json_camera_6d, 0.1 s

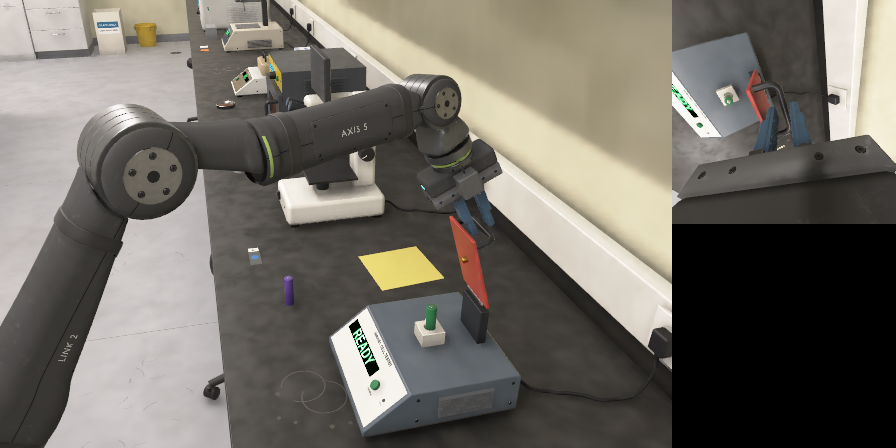R 224 -3 936, 44 74 51, 87 -50 -2, 19. Camera 734, -1 -88 -47
{"arm": {"position": [0.224, -0.003, 0.936], "rotation": [-0.236, -0.452, 0.860, 0.868, -0.496, -0.023], "gripper": 0.019}}

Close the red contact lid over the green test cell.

{"arm": {"position": [0.231, 0.004, 0.942], "rotation": [-0.236, -0.453, 0.860, 0.867, -0.497, -0.024], "gripper": 0.019}}
